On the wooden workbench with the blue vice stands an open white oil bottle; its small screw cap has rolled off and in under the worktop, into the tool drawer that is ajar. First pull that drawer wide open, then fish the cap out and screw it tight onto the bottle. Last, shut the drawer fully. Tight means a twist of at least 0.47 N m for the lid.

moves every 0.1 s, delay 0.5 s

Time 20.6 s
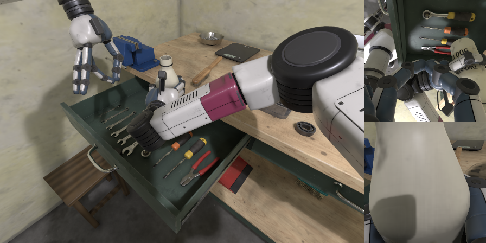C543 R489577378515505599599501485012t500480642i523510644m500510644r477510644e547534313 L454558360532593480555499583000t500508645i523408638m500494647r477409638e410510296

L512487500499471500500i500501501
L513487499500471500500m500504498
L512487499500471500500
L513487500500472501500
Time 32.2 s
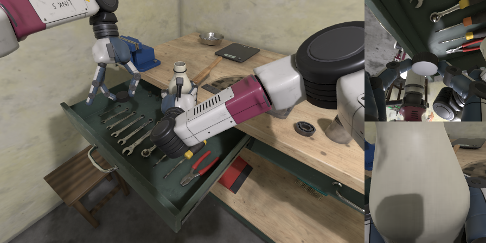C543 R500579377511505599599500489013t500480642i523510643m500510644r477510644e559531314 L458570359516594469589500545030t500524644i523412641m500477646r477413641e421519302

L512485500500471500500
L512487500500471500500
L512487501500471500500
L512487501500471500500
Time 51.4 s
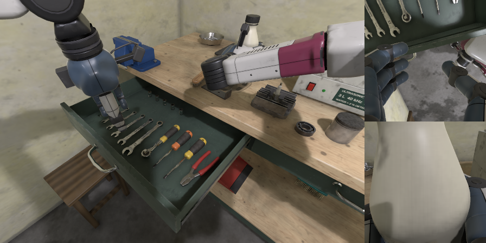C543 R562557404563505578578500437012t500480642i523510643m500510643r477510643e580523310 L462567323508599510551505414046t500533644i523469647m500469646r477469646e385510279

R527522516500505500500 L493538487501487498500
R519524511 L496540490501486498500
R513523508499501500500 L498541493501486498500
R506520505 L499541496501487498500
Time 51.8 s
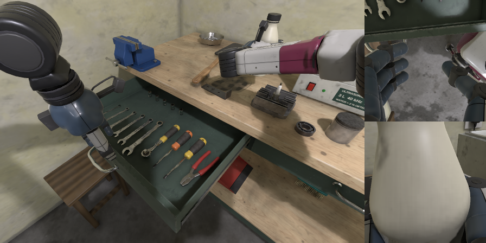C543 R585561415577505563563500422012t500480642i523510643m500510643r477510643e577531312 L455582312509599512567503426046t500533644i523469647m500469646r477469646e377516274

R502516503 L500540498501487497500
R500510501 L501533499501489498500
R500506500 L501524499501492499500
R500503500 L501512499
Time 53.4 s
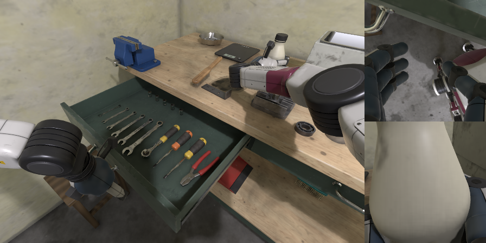C543 R595575421581505559559500419012t500480642i523510643m500510643r477510644e570547314 L454614308509598518589500455046t500533644i523469647m500469646r477469646e377530279

Rt500474501i500529502m500533502r500530502 L528502532512500494500i500501500
Rt500463500i500538501m500534502r500535502 L530504534515500492500i500501500
Rt500471500i500529501m500527501r500529501 L531505535517500491500i500501500
Rt500486500i500515500m500514500r500516500 L532505535518501491500
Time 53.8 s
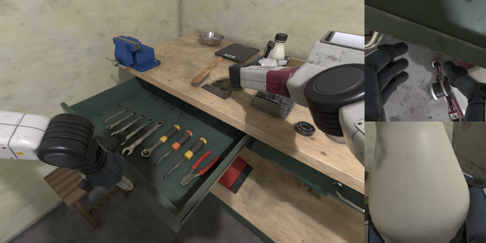C543 R595575420581505559559500419020t500476643i523514644m500513644r477513644e570546314 L459615314510598520589500455046t500533644i523468646m500469646r477469646e382531284

Rt500499500 L532505535518500492500
Rt500503501 L532505535517500491500e516530511
L532505535517500491500i500502500e516534509
L532506536517500491500t500501501i500501500
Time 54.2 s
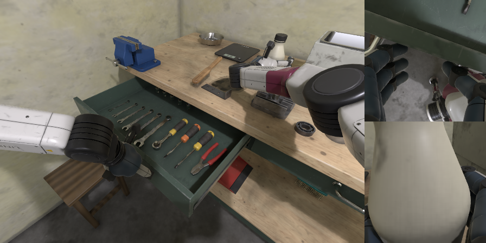C542 R595575421581505559559500419087t500445644i523550646m500549647r477548647e570547314 L472617329520590540590500455046t500533644i523468646m500469646r477469646e388536290

L532506536518500491500
L532507536518500491500
L532507535518500491500t500502501
L532507535517500492500t500503501
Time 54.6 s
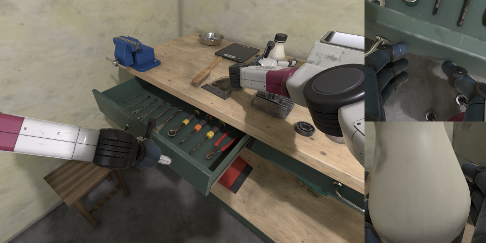C542 R595575421581505559559500419094t500443645i523555646m500555647r477555647e570546314 L486618344530574560589500455045t500531644i523469647m500469646r477469646e395548295

L532507535517500492500
L530505533515500493500t500504501
L527505530512500494500
L524502526508500496500
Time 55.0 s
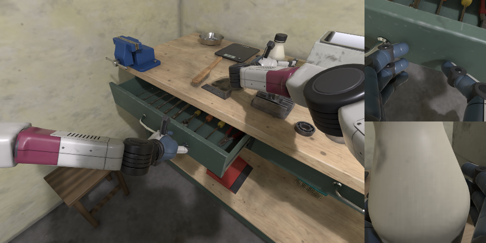C542 R595575421581505559559500419094t500443645i523555646m500555647r477555647e570547314 L498620358538555574589500455044t500531645i523469647m500469646r477469646e405562298

L521502523
L518500520t500503501e524506503
L515500516e521504502
L510500511e515501502
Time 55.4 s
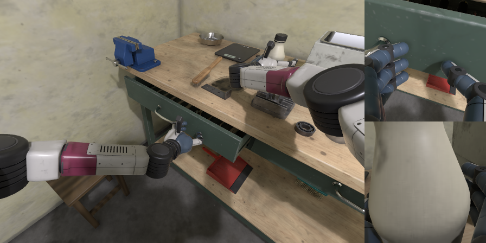C543 R595575421581505559559500419094t500443645i523555646m500555647r477555647e570546314 L512622374543531585589500455045t500532645i523469647m500469646r477469646e418575298

L507499508501500500500e511499502
Lt500503500
Lt500502500
Lt500500499
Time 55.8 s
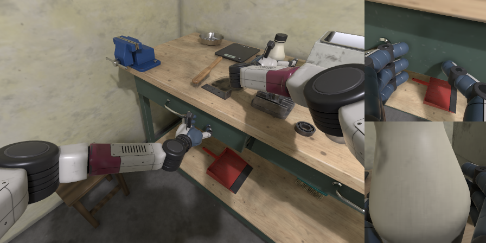C543 R595575421581505559559500419094t500443645i523555646m500555647r477555647e570546314 L520623382543528586589500455046t500533645i523469647m500469646r477469646e428578299

Lt500498499
L500501500
hold
L501500501
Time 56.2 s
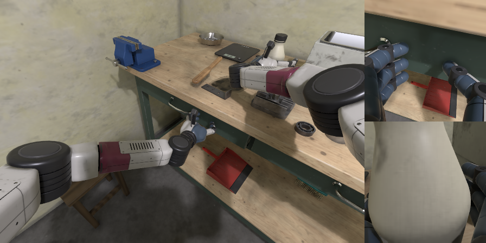C543 R595575421581505559559500419094t500443645i523555646m500555647r477555647e570547314 L522623384544527586589500455048t500535646i523469647m500469646r477469646e431578299

L501500502
L502500503
L503500504
L504499504
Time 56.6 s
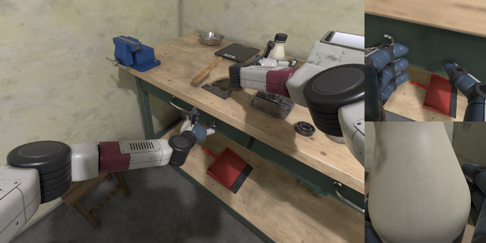C543 R595575421581505559559500419094t500443645i523555646m500555647r477555647e570547314 L522623384543527586589500455047t500533645i523469647m500469646r477469646e431578299

L504500504
L504500504
L504500504
L504500505
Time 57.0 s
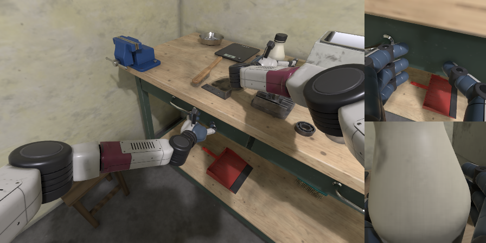C543 R595575421581505559559500419094t500443645i523555646m500555647r477555647e570546314 L523623385543527586589500455046t500533645i523469647m500469646r477469646e432578299

L505500507500499500500t500501501
L499500501500499500500
Lt500503502
Lt500503501
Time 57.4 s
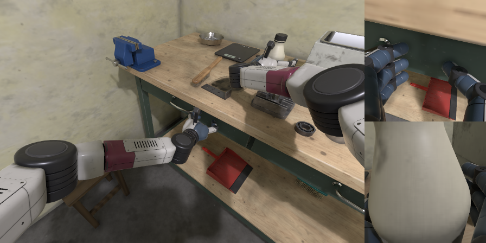C542 R595575421581505559559500419094t500443645i523555646m500555647r477555647e570547314 L524623386544528586589500454045t500532644i523469647m500469646r477469646e434578300

Lt500503501
hold
hold
R498500499 L498499499t500503501
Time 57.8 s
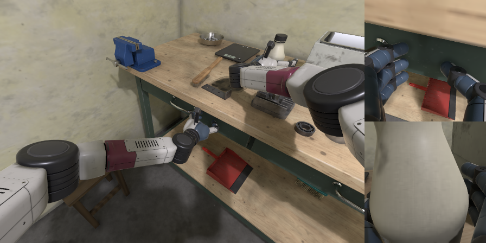C543 R595575421581505559559500419094t500443645i523555646m500555647r477555647e570547314 L524623386544528585589500454045t500532644i523469647m500469646r477469646e434578300

R496500497 L496499496
R494498495 L491498491t500501500
R491497493 L488498486t500499499
R486496490 L484496482
R481496487 L481495479499500500500t500499500
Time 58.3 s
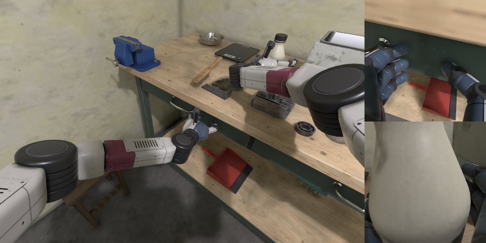C543 R595575420581505559559500419094t500443645i523555646m500555647r477555647e570546314 L524623386544528586589500454046t500533645i523469647m500469646r477469646e433578300

R477494484 L479492477497500501500
R475492481499500501500 L479489476496500502500
R473488480497500504500 L479485477493500503500
R472484479495501506500 L480483478491500505500
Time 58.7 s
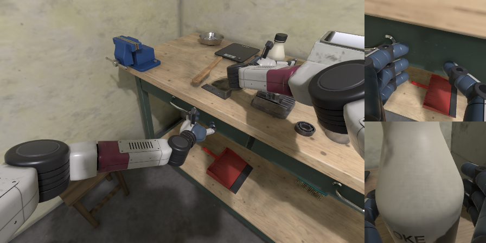C543 R591575417580505559559500419094t500443645i523555646m500555647r477555647e572543314 L519622381543528586589500455046t500533645i523469647m500469646r477469646e426577299

R472480480494501509500 L482479481489500506500
R473478481492500511500 L485478483487500507500e484461504
R477476483490500513500 L487478486487500507500
R480476485489501514500 L489480487487500506500
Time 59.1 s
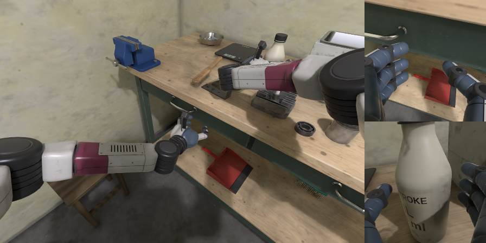C543 R582572411580507560560500420094t500443645i523555646m500555647r477555647e574536313 L511618372543532584589500455046t500533645i523469647m500469646r477469646e414571298

R484479489490501513500 L490483489489500505500
R487484492492500511500 L492486491491500505500
R492488494494500508500 L495490494493500504500
R495492496496500505500 L497493497
